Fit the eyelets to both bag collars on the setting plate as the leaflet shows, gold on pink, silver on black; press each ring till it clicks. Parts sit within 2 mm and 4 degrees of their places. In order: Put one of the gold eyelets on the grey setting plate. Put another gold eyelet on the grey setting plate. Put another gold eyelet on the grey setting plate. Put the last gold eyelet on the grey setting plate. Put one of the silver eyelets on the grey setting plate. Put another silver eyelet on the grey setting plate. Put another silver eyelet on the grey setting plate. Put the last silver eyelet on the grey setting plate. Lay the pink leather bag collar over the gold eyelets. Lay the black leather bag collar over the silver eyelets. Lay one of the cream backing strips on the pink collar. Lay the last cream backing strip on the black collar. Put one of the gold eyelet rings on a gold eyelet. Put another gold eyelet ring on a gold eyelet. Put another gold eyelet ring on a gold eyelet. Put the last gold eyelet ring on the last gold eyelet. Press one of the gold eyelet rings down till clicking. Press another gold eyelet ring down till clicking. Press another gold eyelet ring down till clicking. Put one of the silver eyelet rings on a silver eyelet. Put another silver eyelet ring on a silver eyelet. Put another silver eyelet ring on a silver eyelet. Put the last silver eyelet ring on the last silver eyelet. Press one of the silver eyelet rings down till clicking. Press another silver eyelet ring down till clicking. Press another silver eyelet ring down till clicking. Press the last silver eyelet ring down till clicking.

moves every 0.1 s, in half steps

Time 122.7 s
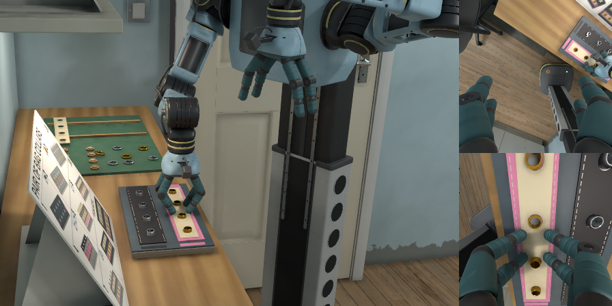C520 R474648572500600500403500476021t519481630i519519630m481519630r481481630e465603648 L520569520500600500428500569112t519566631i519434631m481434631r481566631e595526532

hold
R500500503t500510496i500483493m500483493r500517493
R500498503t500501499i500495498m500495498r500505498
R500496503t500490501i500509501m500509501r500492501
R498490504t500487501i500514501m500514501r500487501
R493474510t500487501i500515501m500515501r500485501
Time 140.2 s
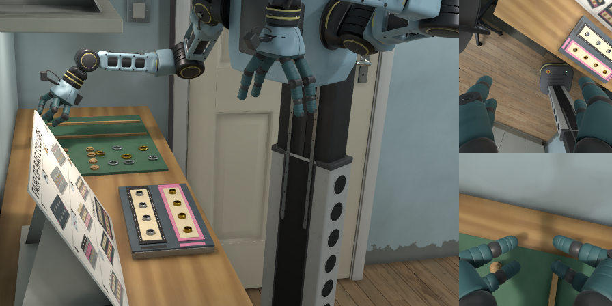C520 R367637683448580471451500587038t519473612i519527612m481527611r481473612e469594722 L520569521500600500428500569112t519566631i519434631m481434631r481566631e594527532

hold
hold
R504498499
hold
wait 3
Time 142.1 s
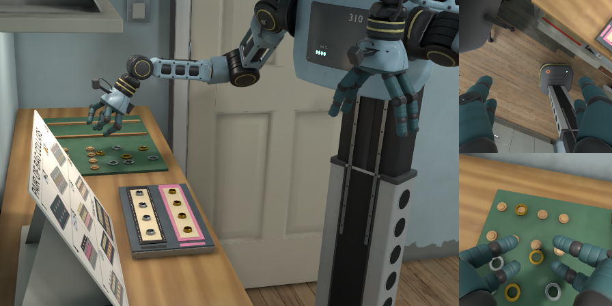C520 R408636664447580471452499588038t519473612i519527612m481527611r481473612e509594703 L559569500499600500429499570112t519566631i519434631m481434631r481566631e632526512

hold
hold
hold
hold
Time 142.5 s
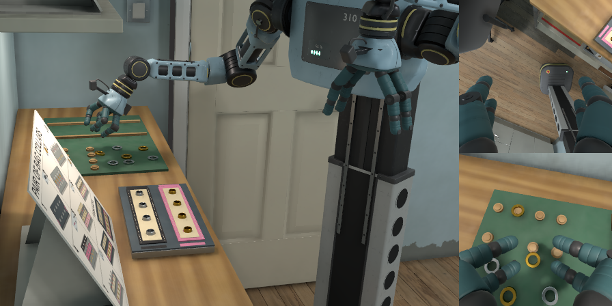C520 R406637665447580471452500588038t519473612i519527612m481527611r481473612e509594703 L557569501500600500429500570112t519566631i519434631m481434631r481566631e632527512

hold
hold
hold
R500516500
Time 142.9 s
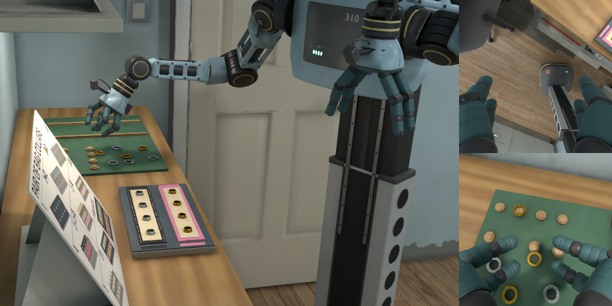C520 R407637665447580471452500588038t519473612i519527612m481527611r481473612e509594703 L557569501500600500429500570112t519566631i519434631m481434631r481566631e632527512

R500530497
R500544494500498500500
R500546494
R500532497
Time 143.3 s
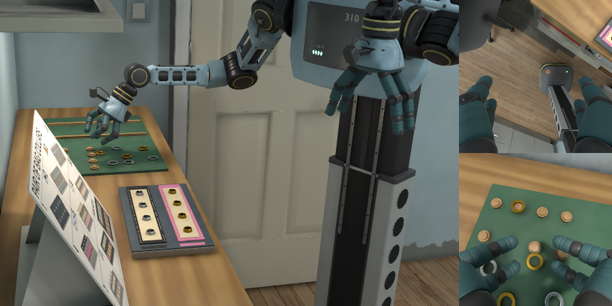C520 R406644664448580471451500587038t519473612i519527612m481527611r481473612e509596701 L558569501500600500429500570112t519566631i519434631m481434631r481566631e632527512

R501516499
hold
hold
hold
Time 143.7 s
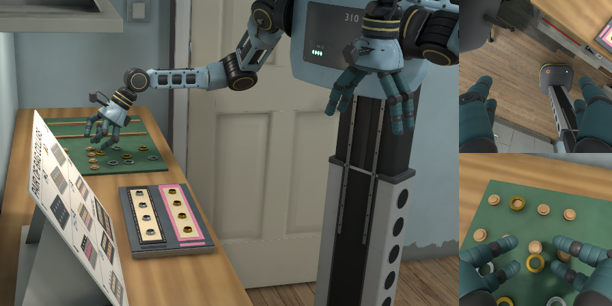C520 R406646664448580471451500587038t519473612i519527612m481527611r481473612e509596700 L557569501500600500429500570112t519566631i519434631m481434631r481566631e632527512

R503508500t500503498i500497498m500497498r500503498
R503518500
R503524500t500503498i500497498m500497498r500503498
R503524500t500503499i500497499m500497499r500503499
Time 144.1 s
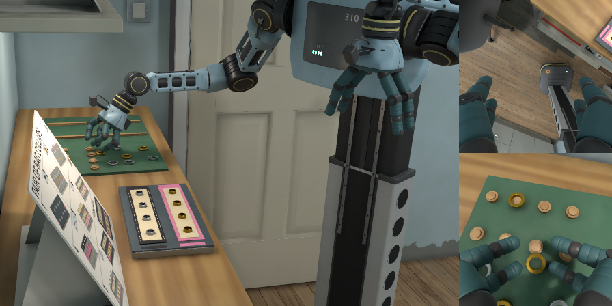C520 R406649664448580471451500587033t519476610i519525610m481525610r481475610e509597700 L557569501500600500429500570112t519566631i519434631m481434631r481566631e632527512

R503520500t500503499i500497499m500496499r500503499
R503514500t500506499i500496499m500496499r500504499
Rt500505500i500495500m500495500r500505500
Rt500505500i500495500m500495500r500505500
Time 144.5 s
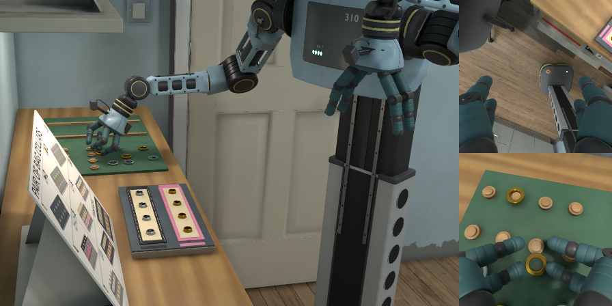C520 R406651664448580471451500587023t519481609i519520609m481520609r481480609e509597699 L557569501500600500429500570112t519566631i519434631m481434631r481566631e632527512

Rt500505500i500495500m500495500r500505500
Rt500505500i500495500m500495500r500505500
Rt500505500i500495500m500499500r500503500
Rt500505500i500495500r500499500
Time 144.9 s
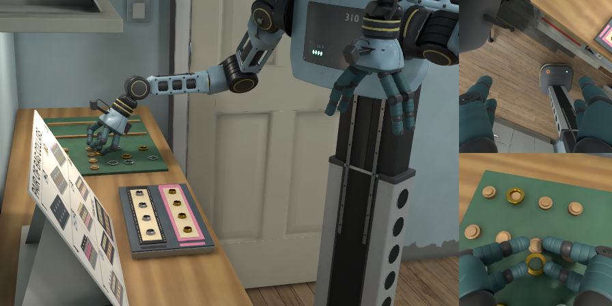C520 R406651664448580471451500587011t519487609i519515609m481518610r481483610e509597699 L558569501500600500429500570112t519566631i519434631m481434631r481566631e632527512

Rt500505500i500495500m500500499r500499499
Rt500505500i500495500
Rt500505500i500495500
Rt500505500i500495500
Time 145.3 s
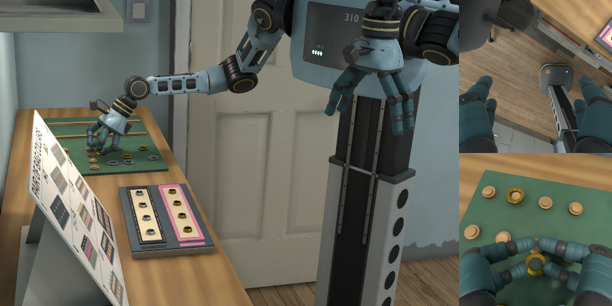C520 R406651664448580471451500587000t519493609i519509609m481518609r481482609e509597699 L557569501500600500429500570112t519566631i519434631m481434631r481566631e632527512

Ri500495500
Rt500500499i500499499m500498499r500501500
R501498501t500500499i500499498m500497499r500503499
R501496501t500502499i500498498m500496499r500504499
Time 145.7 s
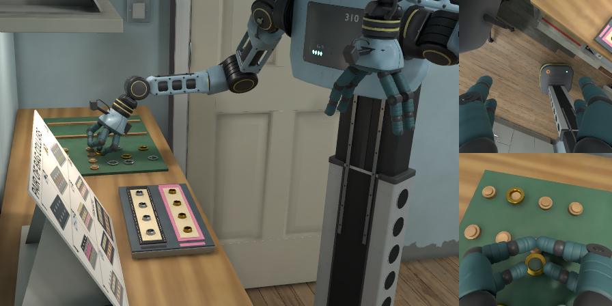C520 R406651664448580471451500587000t519494609i519508609m481517609r481482609e509597699 L557569501500600500429500570112t519566631i519434631m481434631r481566631e632527512

R501494501t500502499
R501492501
R501490501
R503488500
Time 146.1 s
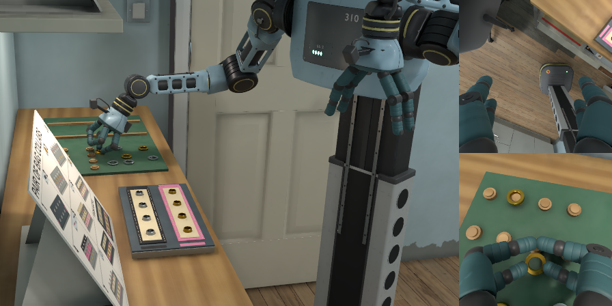C520 R406650664448580471451500587000t519495609i519508609m481517610r481483609e509597699 L557569501500600500429500570112t519566631i519434631m481434631r481566631e632527512

R509476492
R518468481500498497500
R537470457502494496500
R557478433503492494500
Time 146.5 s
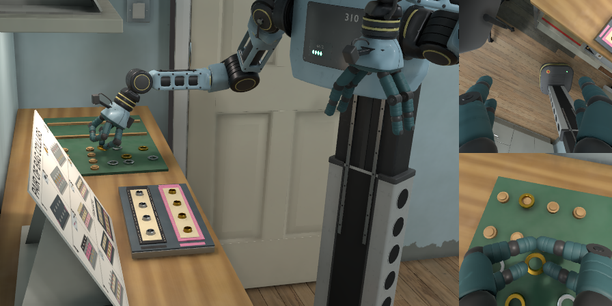C520 R410646659449581470449500586000t519495609i519508609m481517610r481483609e510597700 L557569501500600500429500570112t519566631i519434631m481434631r481566631e632527512

R577488409504488493500e521506499
R584492397505488490500e519508496
R590496391505486490500
R593498388505486490500
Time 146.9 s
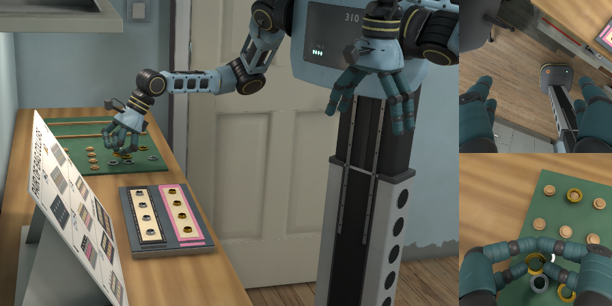C520 R425645642455584470444500583000t519495609i519508609m481517610r481483609e514599699 L557569501500600500429500570112t519566631i519434631m481434631r481566631e632527512

R594498387505486490500
R594498387505486490500
R593498388505486490500e493522466
R591498387506486492500e487522460
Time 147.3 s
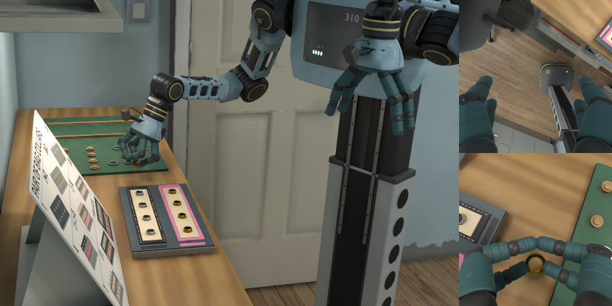C520 R441645622462587470437500578000t519495609i519508609m481517610r481483609e515602694 L558569501500600500429500570112t519566631i519434631m481434631r481566631e632527512

R591498390506486492500
R590500391506486492500
R586500395506486492500
R581502402506486492500
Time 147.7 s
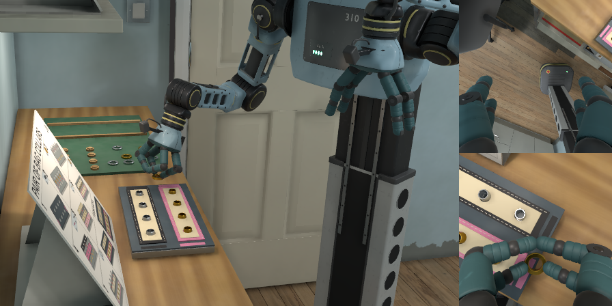C520 R456645603468590471431499573000t519495609i519508609m481517610r481483609e513607685 L558569501500600500429500570112t519566631i519434631m481434631r481566631e632527512

R568504420504488493500
R553506439503492494500e493514457
R532506464
hold
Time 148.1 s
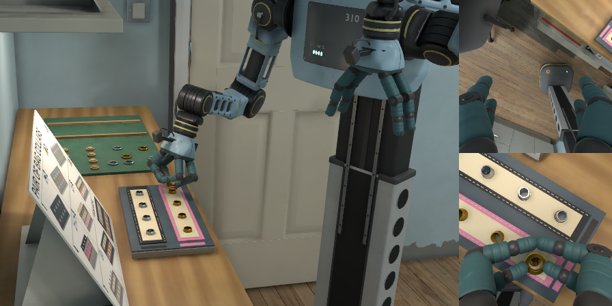C520 R465646593472592472428499570000t519495609i519508609m481517610r481483609e512610677 L558569501500600500429500570112t519566631i519434631m481434631r481566631e632527512

hold
Rt500500499
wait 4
R500500503
Rt500501499
hold
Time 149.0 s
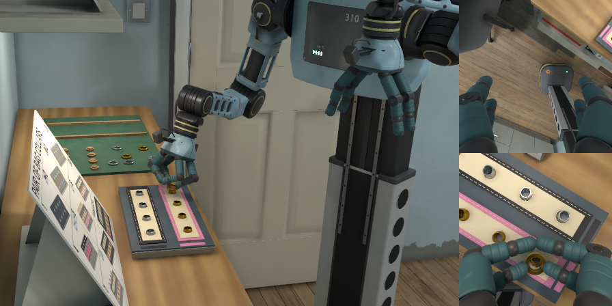C520 R465646593472592472428500570000t519494608i519507609m481517610r481483609e512610676 L558569501500600500429500570112t519566631i519434631m481434631r481566631e632527512

hold
R498502504
R498504504
R498508504
R500510503
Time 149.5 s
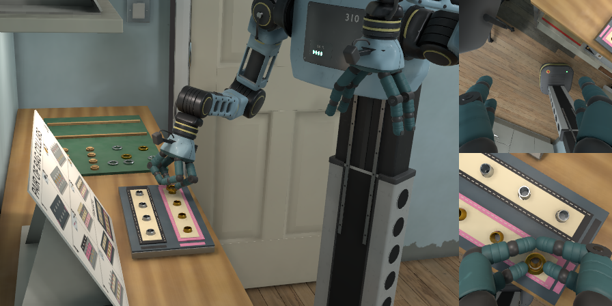C520 R464647593472592472428500570000t519494608i519507609m481517610r481483609e512610677 L558569501500600500429500570112t519566631i519434631m481434631r481566631e632527512

R500512503
R501512501
hold
hold
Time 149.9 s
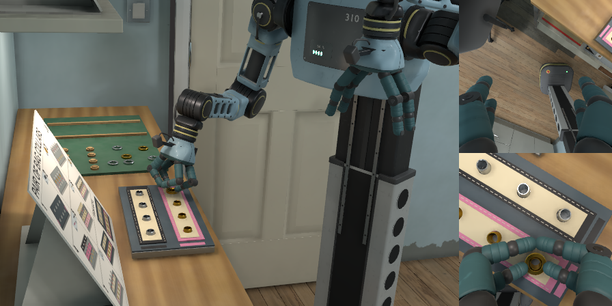C520 R464649593472592472428500570000t519494608i519507609m481517610r481483609e513610677 L558569501500600500429500570112t519566631i519434631m481434631r481566631e632527512

hold
R500510503t500502500
R500518503
R500524503
R500528503t500501499
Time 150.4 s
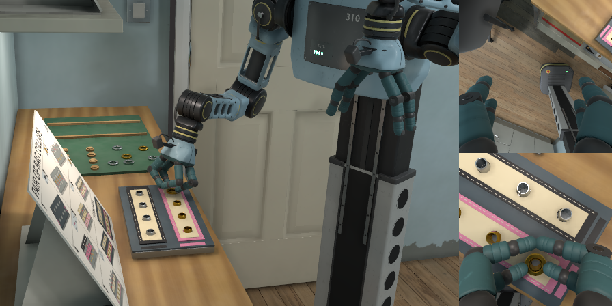C520 R464650593472592471428500570000t519495609i519507609m481517608r481483608e513610677 L558569501500600500429500570112t519566631i519434631m481434631r481566631e632527512

R500530503
R501530504r500503500
R501530504
R497502503
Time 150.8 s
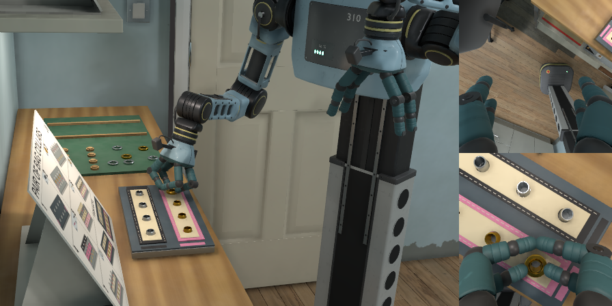C520 R464650593473592472428500569000t519494609i519507609m481518606r481483606e513610676 L558569501500600500429500570112t519566631i519434631m481434631r481566631e632527512

R497500503t500499499i500500499r500504502
Rt500496500i500502499m500494502r500506502 L497498503
Rt500495500i500504500r500507501
R499504501499500501500m500494501r500508501
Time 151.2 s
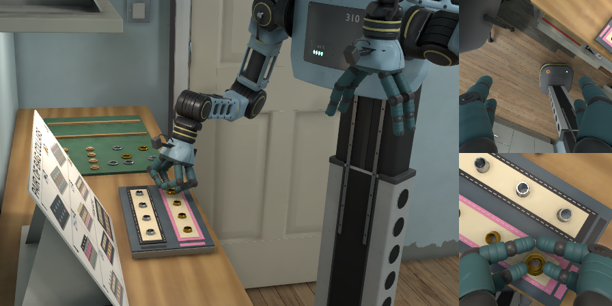C520 R464649593473592472428500570002t519491609i519509608m481517609r481482609e513610676 L558569501500600500429500570112t519566631i519434631m481434631r481566631e632527512

Ri500502501m500492500r500509500
R499506501m500491499r500510499
R497504503m500490498r500511498
R497504503m500488497r500511497
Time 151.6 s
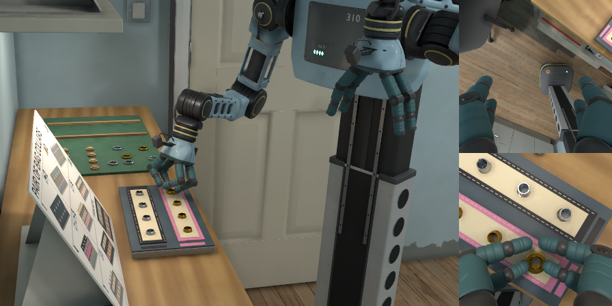C520 R465649593473592472428500569006t519489609i519511609m481517612r481483612e513610676 L558569501500600500429500570112t519566631i519434631m481434631r481566631e632527512

R497504503m500487496r500512496
R499502501m500486494r500514494
R499502501m500486493r500515493
R499500501m500485491r500516491
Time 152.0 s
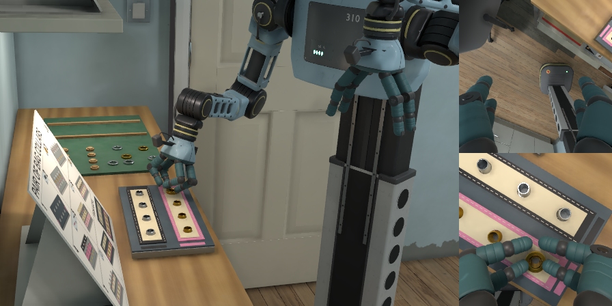C520 R465648593473592472428500569006t519489609i519511609m481517613r481483613e513610676 L558569501500600500429500570112t519566631i519434631m481434631r481566631e632527512

R500498503m500484490r500516490
Rm500483489r500517489
Rm500482488r500518488
Rt500498500i500501500m500483487r500517487
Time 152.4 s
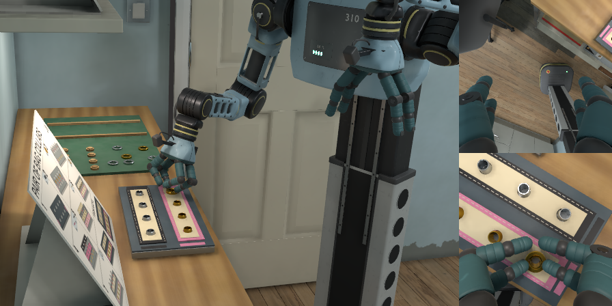C520 R465648593473592472428500569006t519489609i519511609m481516613r481483614e513610677 L558569501500600500429500570112t519566631i519434631m481434631r481566631e632527512

R500498503t500487501i500513500m500495489r500506489
R500496503t500484503i500516503m500499492r500502492
R500496503m500501493r500500493
R500494503i500508502m500502497r500498496
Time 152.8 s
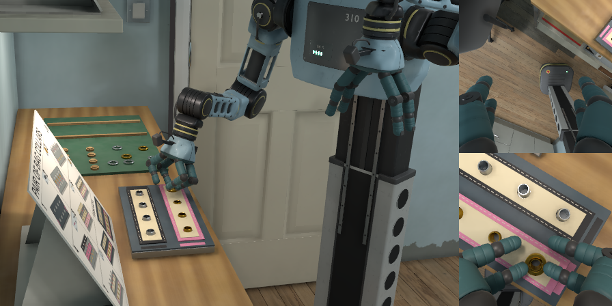C520 R464648593473592472428500569033t519475611i519524611m481518608r481483608e513610677 L558569501500600500429500570112t519566631i519434631m481434631r481566631e632527512

R498486510500504500500m500503499r500497498
R491474522500508500500m500506502r500493502
R473474553500522500500m500508505r500492505
R453484590499540501500m500507505r500493505
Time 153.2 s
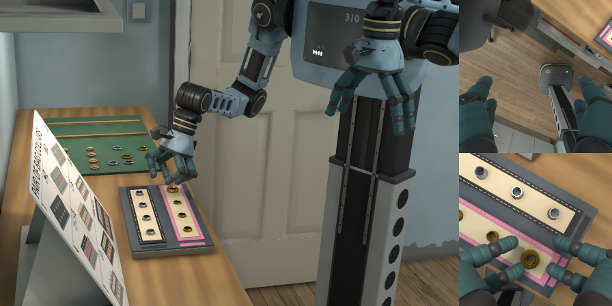C520 R463645597471592473432500573038t519473612i519527612m481522608r481477608e514610678 L558569501500600500429500570112t519566631i519434631m481434631r481566631e632527512

R435496624499556501500e529486549
R426502643499564501500r500497502e534486548
R421502650500568503500e530488538
R420504652500568503500m500501500e526492525
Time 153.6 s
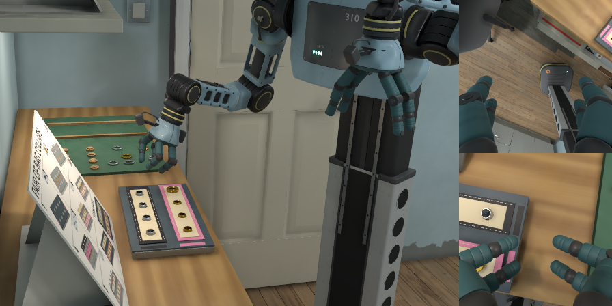C520 R450644619463591483461501592038t519473612i519527612m481527612r481473612e519608686 L558569501500600500429500570112t519566631i519434631m481434631r481566631e632527512

R420504652503568503500e519494515
R420504652503570503500e508496506
R421504650503568503500e499500499
R423506646501566504500e486502494
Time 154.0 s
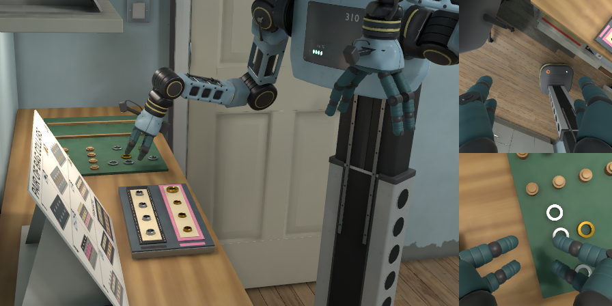C520 R436645645459591499500501600038t519473612i519527612m481527612r481472612e521607688 L558569501500600500429500570112t519566631i519434631m481434631r481566631e632527512

R433510628501558501500e480502491
R447516602501548501500e478502491
R467514567501532501500
R483510535
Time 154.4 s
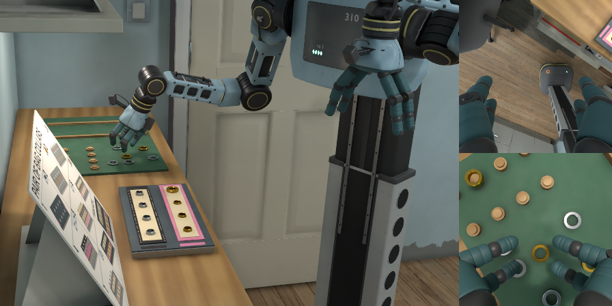C520 R426647664460591511529501596038t519473612i519527612m481527612r481472612e518607687 L557569501500600500429500570112t519566631i519434631m481434631r481566631e632527512

hold
hold
hold
hold
hold
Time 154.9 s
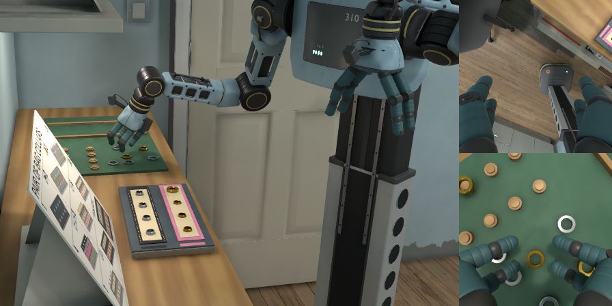C520 R425647666460591513532501595038t519473612i519527612m481527612r481472612e518607687 L557569501500600500429500570112t519566631i519434631m481434631r481566631e632527512

Rt500500499i500500499m500499499r500501499
R500510500t500503498i500498498m500497498r500503498
R500520500
R500528500t500503498i500497498m500497498r500503498
R501530501t500503499i500497499m500497499r500503499
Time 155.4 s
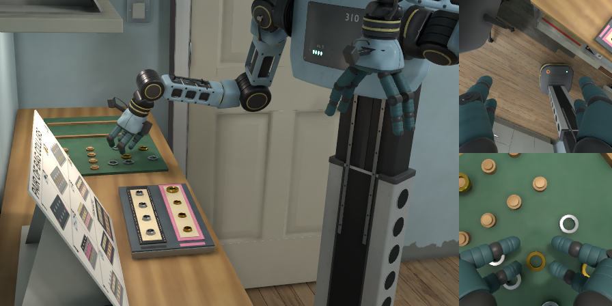C520 R425650666460591513532501595034t519476610i519525610m481525610r481475610e518607686 L558569501500600500429500570112t519566631i519434631m481434631r481566631e632527512

R501524501t500504499i500496499m500496499r500503499
R501516501t500505500i500496500m500495500r500504500
Rt500505500i500494500m500495500r500505500
R501502501t500505500i500495500m500495500r500505500
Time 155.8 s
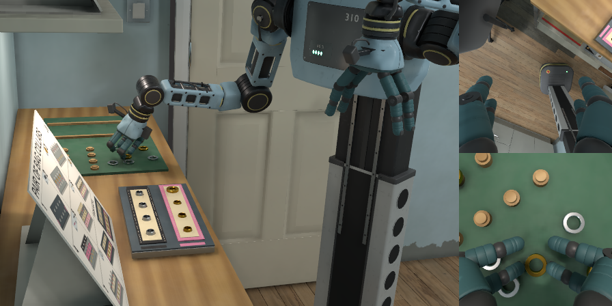C520 R425654666460591513532501595024t519481609i519521610m481520609r481479609e518608685 L557569501500600500429500570112t519566631i519434631m481434631r481566631e632527512

Rt500505500i500494500m500495500r500505500
Rt500505500i500494500m500500499r500500499
Rt500505500i500495499m500501499r500500499
Rt500505500i500495499
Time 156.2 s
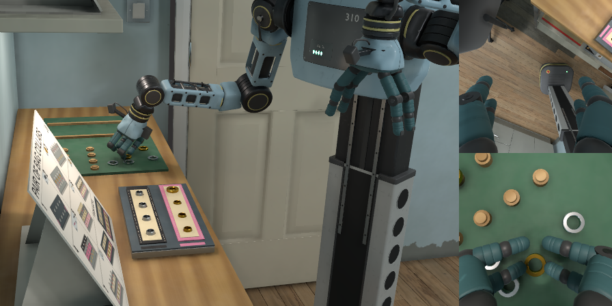C520 R425654666460591513532501595011t519487609i519514609m481519609r481480609e519608685 L558569501500600500429500570112t519566631i519434631m481434631r481566631e632527512

Rt500505500i500495500
Rt500505500i500495500
Rt500505500i500495500
Rt500505500i500495500
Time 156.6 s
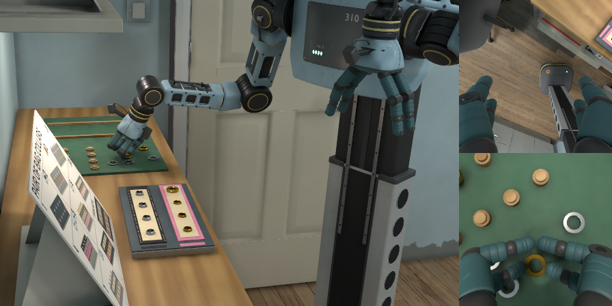C520 R425654666460591513532501595000t519493609i519509609m481520609r481480609e519608685 L558569501500600500429500570112t519566631i519434631m481434631r481566631e632527512

Rt500503500i500495500
Rt500501498i500497497m500496498r500504498
R501498501t500500498i500499497m500497499r500503498
R501496501t500502498i500498497m500496499r500504498
R501494501i500498499
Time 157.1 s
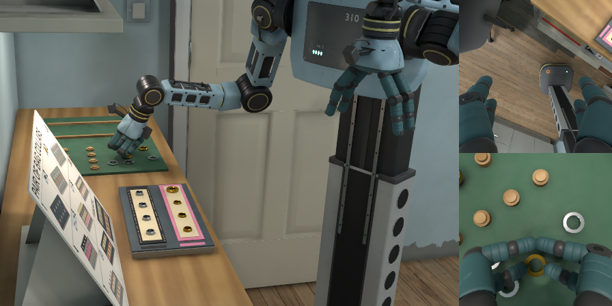C520 R425653666460591513532501595000t519494608i519507608m481518608r481482608e519608685 L558569501500600500429500570112t519566631i519434631m481434631r481566631e632527512

R501494501r500502500
R501492501
R501488501
R504472493500498500500
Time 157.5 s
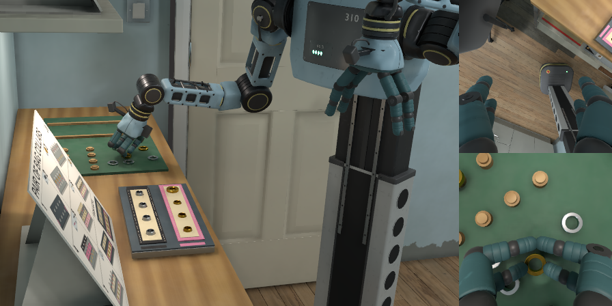C520 R425652666460591513532501595000t519495609i519507609m481517608r481482609e519608686 L557569501500600500429500570112t519566631i519434631m481434631r481566631e632527512

R511458482500492500500
R529456449500478500500e504496510
R545466414500464500500t500501499e512496510
R560480383500452500500e514498506
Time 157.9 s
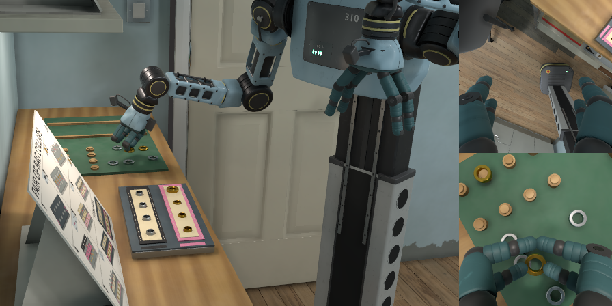C520 R428646658458590509521501598000t519495609i519507609m481517608r481482609e519607687 L557569501500600500429500570112t519566631i519434631m481434631r481566631e632527512

R567492369500446500500e511502500
R571498362500442500500t500501499e504504496
R571500362499442499500e497504491
R571500362499442499500e489504485
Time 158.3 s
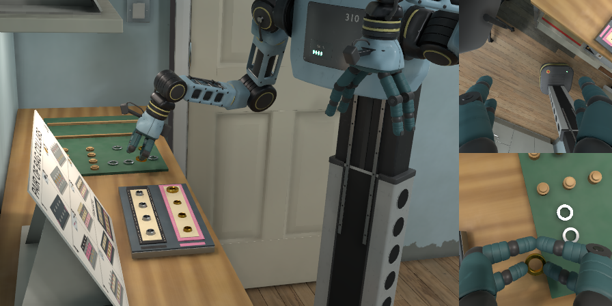C520 R440644635457590496489499599000t519494609i519507609m481517608r481482609e521608686 L558569501500600500429500570112t519566631i519434631m481434631r481566631e632527512

R571500362499442499500t500501499i500499498e481506477
R571498359499440499500e474510469
R570500361499440499500e470512462
R570500361499440499500i500498499e468512454
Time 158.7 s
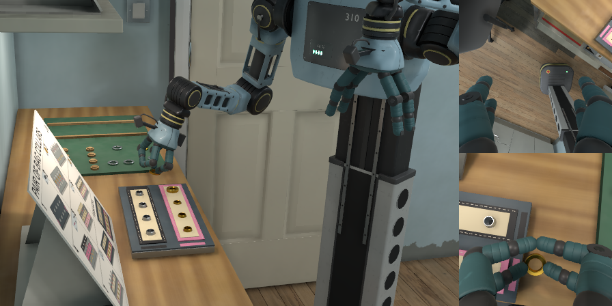C520 R452644610461590482456499590000t519495608i519508608m481517608r481482609e517609681 L558569501500600500429500570112t519566631i519434631m481434631r481566631e632527512

R570500364499442499500e466512444
R568500365497444500500e467510438
R564502375497446500500
R553504396497454500500
